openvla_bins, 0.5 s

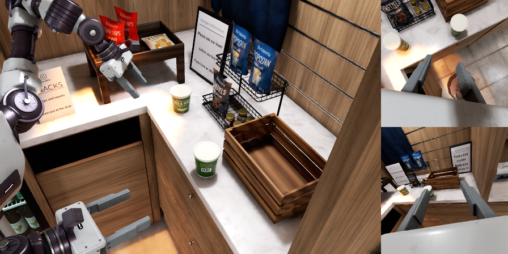R -109 162 631, 79 -27 55, 60 52 -61, 71. L -159 -119 997, 52 65 56, -22 73 -64, 56. Camera 868, 0 -75 -66

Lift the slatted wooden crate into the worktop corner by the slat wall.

185 138 166 123 143 168 128 188 126 203 123 115 93 89
